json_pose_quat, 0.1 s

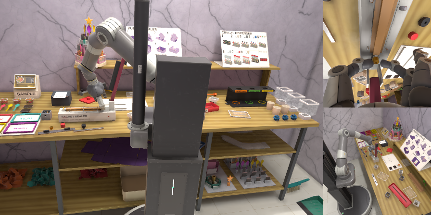R 472 386 88, 22 -26 -94, 95 27 14, 16, tips 0 -22 158, 30 104 172, 0 18 161, -30 107 171. Base. Camera -1008 149 739, 91 -8 -40, -6 -100 7
{"arm": {"position": [0.472, 0.386, 0.088], "rotation": [0.168, 0.601, 0.780, -0.038], "gripper": 0.016, "thumb": [0.000, -0.022, 0.158], "index": [0.030, 0.104, 0.172], "middle": [0.000, 0.018, 0.161], "ring": [-0.030, 0.107, 0.171]}, "base": [0.000, 0.000, 0.000]}

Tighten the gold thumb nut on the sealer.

{"arm": {"position": [0.470, 0.386, 0.089], "rotation": [0.172, 0.410, 0.896, 0.001], "gripper": 0.017, "index": [0.030, 0.119, 0.162], "ring": [-0.030, 0.120, 0.162]}}
